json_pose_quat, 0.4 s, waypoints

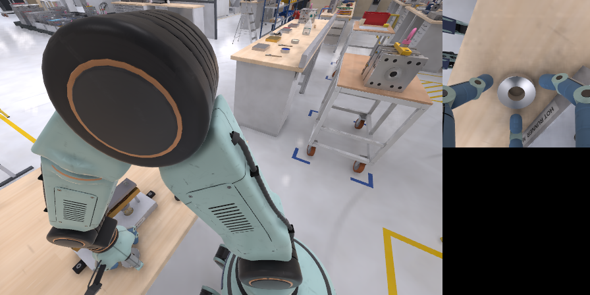R 313 123 880, 0 0 -100, 99 -11 0, 66, tips 0 -41 147, 36 21 147, -36 20 146. Base. Head -66 45. Camera 9 135 1467, 29 -65 -70, -92 -40 0
{"arm": {"position": [0.313, 0.123, 0.880], "rotation": [0.000, -0.744, -0.668, -0.001], "gripper": 0.066, "thumb": [0.000, -0.041, 0.147], "index": [0.036, 0.021, 0.147], "middle": [-0.036, 0.020, 0.146]}, "base": [0.000, 0.000, 0.000], "head": [-1.156, 0.777]}

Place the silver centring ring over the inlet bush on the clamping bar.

{"arm": {"position": [0.313, 0.123, 0.872], "rotation": [0.000, -0.744, -0.668, -0.002], "gripper": 0.067, "thumb": [0.000, -0.042, 0.147], "middle": [-0.036, 0.020, 0.147]}}
